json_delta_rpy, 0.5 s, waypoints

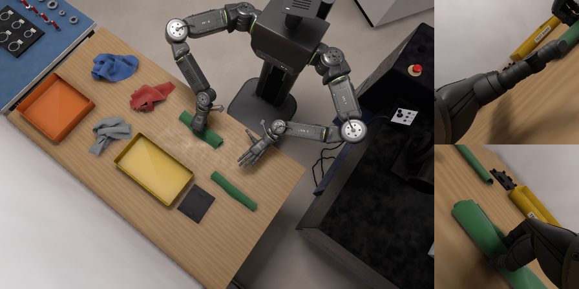R 542 -136 838, 0 0 -100, 99 12 0, 22, tips 22 10 105, 19 45 106, 3 42 107, -11 39 102, -23 40 92. L 527 129 841, 40 -11 -91, -88 23 -41, 81, tips 103 -3 28, 23 -122 80, 4 -129 85, -15 -122 82, -34 -104 71. Base. Camera 874 176 2095, -24 -16 -96, -55 84 0

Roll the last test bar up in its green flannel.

{"right": {"rotation": {"roll": 0.0, "pitch": -0.2, "yaw": 0.0}, "grip": 0.70, "thumb": {"thumb_x": -9.7, "thumb_y": -7.2, "thumb_z": -1.0}, "index": {"index_x": -1.1, "index_y": 26.7, "index_z": -1.1}, "middle": {"middle_x": 1.1, "middle_y": 31.4, "middle_z": -2.2}, "ring": {"ring_x": -1.1, "ring_y": 31.9, "ring_z": 0.4}, "little": {"little_x": -1.9, "little_y": 33.4, "little_z": 0.9}}, "left": {"position": {"x": -0.3, "y": 0.6, "z": -0.1}, "thumb": {"thumb_x": 0.3, "thumb_y": 0.2, "thumb_z": 0.0}, "index": {"index_x": 0.2, "index_y": -0.7, "index_z": -1.3}, "middle": {"middle_x": -0.5, "middle_y": 0.4, "middle_z": 0.6}, "ring": {"ring_x": 0.0, "ring_y": 0.1, "ring_z": 0.1}, "little": {"little_x": 0.1, "little_y": 0.1, "little_z": -0.8}}, "base": {"forward": -0.2, "left": 0.0, "turn_left": 0.0}}
